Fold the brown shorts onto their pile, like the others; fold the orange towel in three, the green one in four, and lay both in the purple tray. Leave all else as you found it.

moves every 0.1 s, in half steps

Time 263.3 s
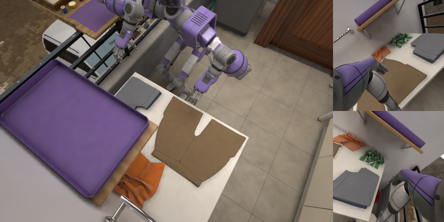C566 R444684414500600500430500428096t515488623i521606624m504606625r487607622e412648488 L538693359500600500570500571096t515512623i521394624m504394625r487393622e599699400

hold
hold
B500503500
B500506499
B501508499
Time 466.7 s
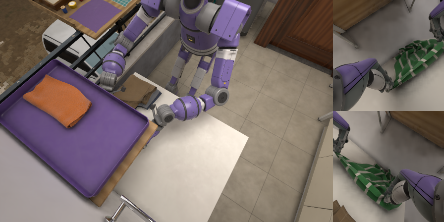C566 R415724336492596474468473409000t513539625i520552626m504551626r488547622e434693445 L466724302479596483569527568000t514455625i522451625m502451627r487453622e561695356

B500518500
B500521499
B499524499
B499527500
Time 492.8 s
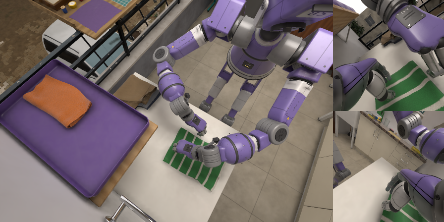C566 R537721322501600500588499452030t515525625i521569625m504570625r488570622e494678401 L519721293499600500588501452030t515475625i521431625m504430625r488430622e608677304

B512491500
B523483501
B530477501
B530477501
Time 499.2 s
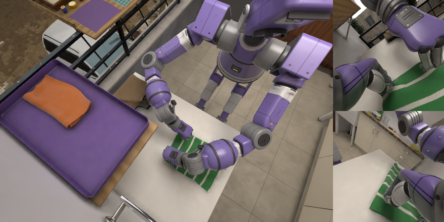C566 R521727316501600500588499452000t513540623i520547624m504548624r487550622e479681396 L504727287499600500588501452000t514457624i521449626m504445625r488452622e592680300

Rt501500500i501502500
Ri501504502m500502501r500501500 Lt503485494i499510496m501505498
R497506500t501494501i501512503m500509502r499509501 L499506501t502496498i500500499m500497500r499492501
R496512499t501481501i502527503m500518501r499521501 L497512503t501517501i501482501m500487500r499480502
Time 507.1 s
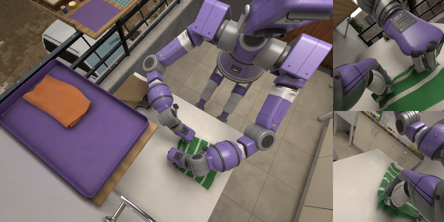C566 R524729311503600498588497452000t513536624i523547624m505549626r487547622e481682392 L509729285500600500588500452000t516464625i520448626m505450626r487453622e596682299

R503482500 L504484498
R504484498 L503484497
R501486499i497489495 L503486500
R501488499t504522492 L501486499
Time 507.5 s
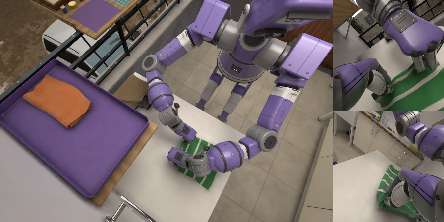C566 R525726311502600499588498452000t513536624i522548625m505549626r487547622e481681391 L510726285500600500588500452000t516464625i520448626m505450626r487453622e597680297

R501492499 L501492499
R501494499 L500496500
hold
hold
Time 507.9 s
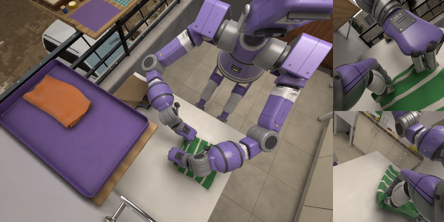C566 R525724311502600499588498452000t513536624i522548625m505549626r487547622e480680390 L510724284500600500588500452000t516464625i520448626m505450626r487453622e598680297

L500500500
R503496500 L501496499
R506490497 L506490497
R508482494 L510482495
R512478492 L512478492
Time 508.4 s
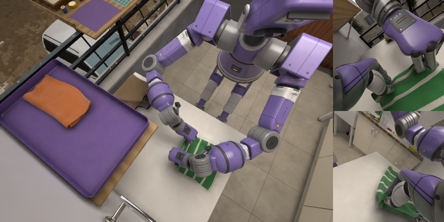C566 R526722310502600499588498452000t513536624i522548625m505549626r487547622e480680389 L511722284500600500588500452000t516464625i520448626m505450626r487453622e599679296

R518474492 L517474491
R522474488501500501500 L521474489
R525474485500502503500 L523476486500502500500
R528478484 L526478486
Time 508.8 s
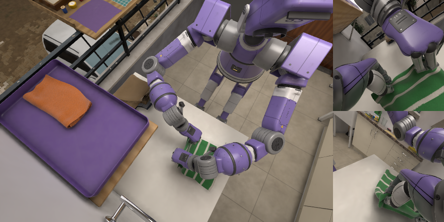C566 R530717308501600499588499452000t513536624i522548625m505549626r487547622e481678385 L515717282500600500588500452000t516464625i520448626m505450626r487453622e602678294

R530482484501502501500 L528482484500502500500
R532486483501502501500 L529486486500502500500
R532492483501502501500 L532490483501502501500
R533494481501502501500 L532494483
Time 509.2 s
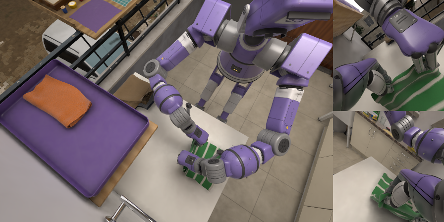C566 R537714304500600500587500451000t513536624i522548625m505549626r487547622e484678379 L521713278499600500587500450000t516464625i520448626m505450626r487453622e607677292

R533496481500504503500 L532498480501502501500
R534498480 L532500480501504501500
R533502481501502501500 L533502481501504501500
R533508481501502501500 L533506481501502501500
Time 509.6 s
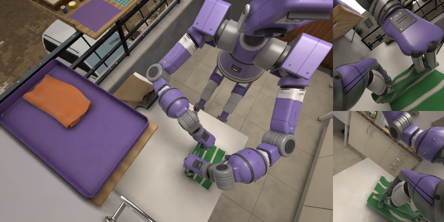C566 R544713300499600501586501449000t513536624i522548625m505549626r487547622e488678373 L528713274498600501586502449000t516464625i520448626m505450626r487453622e612677291

R533512481500502503500 L530512482501502501500
R532514483500502503500 L529516483501502501500
R529518483 L529518483501502501500
R527520482501502501500 L529520483501502501500
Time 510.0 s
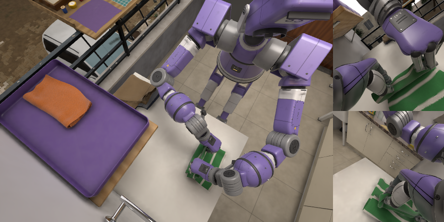C566 R550716297497600502585503448000t513536624i522548625m505549626r487547622e492679368 L534716271497600502585503448000t516464625i520448626m505450626r487453622e617678291

R527522482501502501500 L525522485
R526524483 L522524485501502501500
R523528486500502503500 L521528486
R521530489e515504489 L519530488
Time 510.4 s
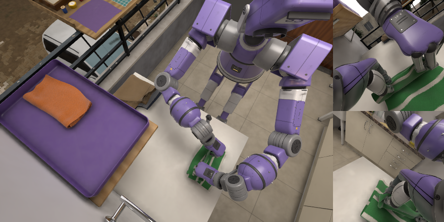C566 R556722293496600503584505447000t513536624i522548625m505549626r487547622e497681364 L539721267496600503584505446000t516464625i520448626m505450626r487453622e620680291

R518528492 L517528491
R511526494 L514526494
R508520497 L508520497499500501500
R506514497 L506516497
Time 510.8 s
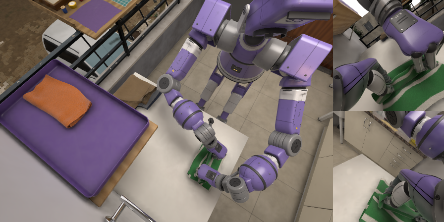C566 R559727292495600503584505446000t513536624i522548625m505549626r487547622e500682363 L542727266496600503584505446000t516464625i520448626m505450626r487453622e621682292

R501508499
hold
hold
hold
Rt504521492 Lt501478491m500507496
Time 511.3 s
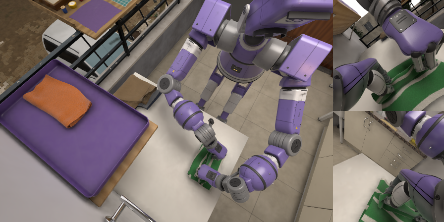C566 R559728291495600502584505446000t513536624i522548625m505549626r487547622e500683363 L543728266495600502584505446000t516464625i520448626m505450626r487453622e621682293

R500500500500500497500t503511496i498498499m499501499r499508501 Lt500488495i500505498m499498499r499492501
Rt502492499i500517502m498514500r499518501 L500500500500500497500t499508499i501486500m499485500r499480502
R500500500t502478500i500527501m499529499r498530500 Lt499521500i500475500m499473501r499470501
R501498499499500499500t502474501i499529500m500528500r501523500 L500500500499500499500t499525500i500472499m500477500r501473500
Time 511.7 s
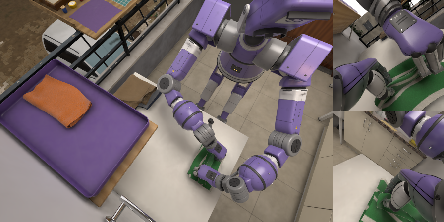C566 R559728291497600502584504446027t515525624i522567627m504568626r486569623e500683363 L543728266497600502584504446029t515475625i521432626m504430627r486430623e621682292

Rt500482501i499519499m500517500r502512499 L501500499499502499500t500518500i500482499m500486499r501485498
R500500500499500499500t500493500m500507500r502507499 Lm500493499r501494498
R500500500 L500498500499500499500t500502500
R500500500499500499500
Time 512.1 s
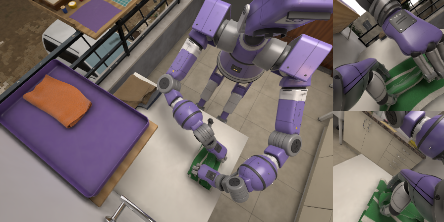C566 R559728291498600501584503446052t515513624i521580626m504580626r488580622e500683364 L543728266498600501584503446052t515487624i521420625m504420626r487420621e621681292

L500500500499500499500
R500500500500500497500 L501500499500500497500
L500500500500500497500
R500500500499500499500 L500500500499500499500
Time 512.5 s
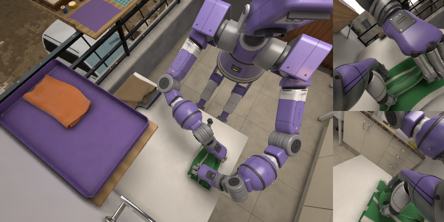C566 R559728291499600501584501446052t515513624i521580626m504580626r488580622e500684364 L543728266499600501584501446053t515487624i521420625m504420626r487419621e621681292

R501498501499500499500 L500500500499500499500
L501498499499500499500
R501500499499502499500 L500498500499500499500
hold
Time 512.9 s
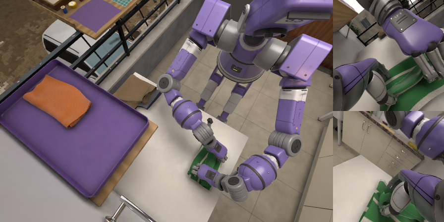C566 R560728291500600500584500446052t515513624i521580626m504580626r488580622e500684365 L543727265500600500584500446053t515487624i521420625m504420626r487419621e621681292

hold
hold
R496504499499500499500 L501506501499500499500
R494510497498500496500 L500510503498500496500
R496510496498500496500 L501510501498500496500
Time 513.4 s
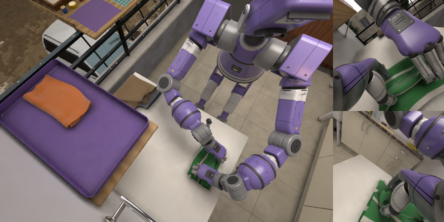C566 R559728291501600499584498446052t515513624i521580626m504580626r488581622e500685366 L543729266501600499584498446053t515487624i521420625m504420626r487419621e621681292

R501508493498500496500 L504506498497500497500
R508504491 L511504494
R514502491 L514502491
R515500489 L515500489
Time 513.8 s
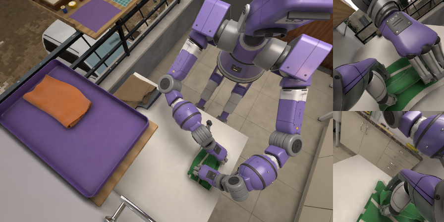C566 R560729289503600498584496446052t515513624i521580626m504580626r488581622e501685365 L545729265503600498584497446053t515487624i521420625m504420626r487419621e621681292

R516500488 L515500489
R519498488 L519498488
R521498489 L521498486
R519498488 L521498486
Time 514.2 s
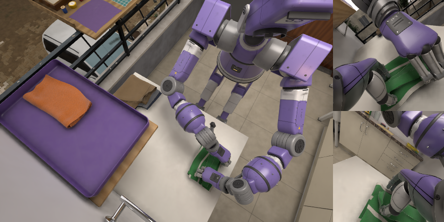C566 R565729286503600498584497446052t515513624i521580626m504580626r488581622e504685362 L549729262503600498584497446053t515487624i521420625m504420626r487419621e624681292

R519498485 L519498488
R518496486 L519498488e511490494
R518496489 L516498488e511490494
R515498489 L516498488
